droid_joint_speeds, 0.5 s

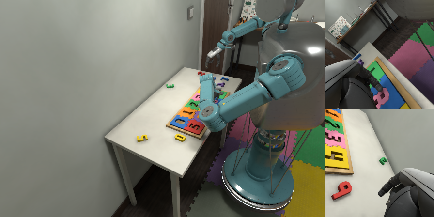R joints 72 97 -83 124 80 -33 1, 408 -383 107, 0 0 -100, 88 47 0, 42, tips 15 8 124, 15 86 126, 6 43 74. L joints 63 21 -79 108 74 -61 -30, 340 -51 42, 0 -4 -100, 30 95 -4, 26, tips 15 -18 124, 16 -75 126, 6 -43 74. Torso joints 235. Base. Camera 285 982 766, 29 -74 -61, -95 -31 -7

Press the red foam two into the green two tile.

[0.00, 0.00, 0.00, 0.00, 0.00, 0.00, 0.00, 0.56, 0.000, 0.000, 0.000, 0.000, 0.000, 0.000, 0.000, 0.000, 0.000, 0.03, 0.00, 0.02, 0.03, 0.02, -0.03, 0.03, 0.72, 0.000, 0.000, 0.000, 0.000, 0.000, 0.000, 0.000, 0.000, 0.000, 0.000, 0.000, 0.000, 0.000]
